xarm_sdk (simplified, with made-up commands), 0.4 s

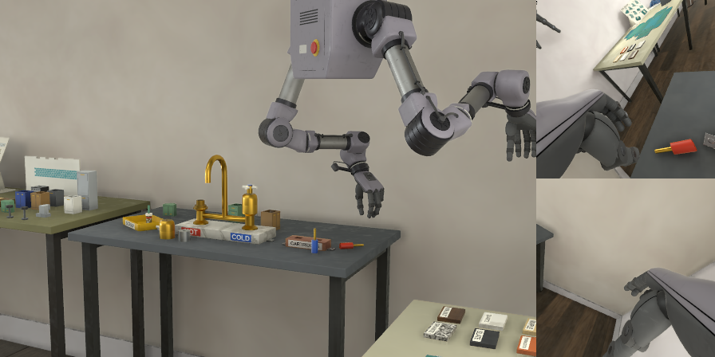R 410 -305 358, 0 0 -100, 85 53 0, 96, tips 15 -12 123, 26 105 124, 5 106 125, -16 106 122, -40 102 103. L 210 171 123, 0 0 -100, -15 99 0, 35, tips 15 -22 125, 23 -72 125, 5 -72 125, -11 -40 66, -27 -37 60. Base. Camera -906 -1809 561, 36 92 -14, 93 -36 0
right.set_servo_cartesian([409.5, -305.3, 358.2, 179.8, 0.1, 122.2])
right.set_gripper_position(850)
right.move_thumb(15.0, -12.1, 123.1)
right.move_index(25.9, 105.4, 124.4)
right.move_middle(5.0, 106.3, 125.3)
right.move_ring(-16.1, 106.2, 121.7)
right.move_little(-39.7, 102.0, 103.2)
left.set_servo_cartesian([210.1, 170.6, 123.3, 179.9, 0.0, -171.3])
left.set_gripper_position(310)
left.move_thumb(14.8, -21.7, 124.7)
left.move_index(22.7, -71.7, 125.5)
left.move_middle(5.0, -71.8, 125.1)
left.move_ring(-11.3, -40.3, 66.1)
left.move_little(-27.0, -37.4, 59.6)
base.move(0.0, 0.0, 0.0)

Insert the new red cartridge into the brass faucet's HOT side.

right.set_servo_cartesian([409.5, -305.4, 358.5, 179.8, 0.1, 122.2])
left.set_servo_cartesian([200.7, 176.4, 69.0, 179.9, -0.1, -170.0])
left.set_gripper_position(171)
left.move_thumb(14.8, -30.4, 124.7)
left.move_index(22.4, -63.1, 125.5)
left.move_middle(5.0, -63.7, 125.2)
left.move_ring(-11.5, -40.4, 66.0)
left.move_little(-27.0, -37.4, 59.7)
base.move(0.3, 0.0, 0.0)
